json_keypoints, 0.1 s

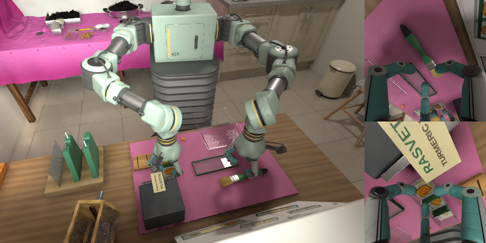R 582 -114 36, 0 0 -100, -85 -53 -1, 39, tips 0 -28 133, 23 14 133, -24 13 133. L 628 137 79, -2 2 -100, 100 9 -2, 42, tips 0 29 133, 24 -15 132, -25 -15 132. Base. Camera 1051 -126 688, -73 9 -67, 12 99 1
{"right": {"points": [581.2, -114.0, 155.6, 606.7, -98.1, 35.8, 556.9, -129.3, 35.4], "thumb": [0.0, -27.9, 132.7], "index": [23.4, 13.6, 132.7], "middle": [-23.5, 13.5, 132.7]}, "left": {"points": [630.4, 134.9, 199.3, 658.8, 140.0, 78.8, 597.3, 134.3, 79.9], "thumb": [0.0, 29.4, 132.5], "index": [24.5, -14.6, 132.2], "middle": [-24.8, -14.6, 132.3]}, "base": [0.0, 0.0, 0.000]}

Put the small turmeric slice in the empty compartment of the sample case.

{"right": {"points": [581.2, -114.1, 158.9, 606.6, -98.2, 39.0, 556.9, -129.4, 38.7], "thumb": [0.0, -27.3, 132.7], "index": [23.6, 13.6, 133.0], "middle": [-24.4, 13.0, 132.6]}, "left": {"points": [630.5, 134.9, 199.2, 658.8, 140.1, 78.7, 597.4, 134.4, 79.8], "thumb": [0.0, 28.7, 132.4], "index": [24.0, -14.1, 131.5], "middle": [-24.8, -14.7, 132.2]}, "base": [0.2, -0.2, 0.000]}
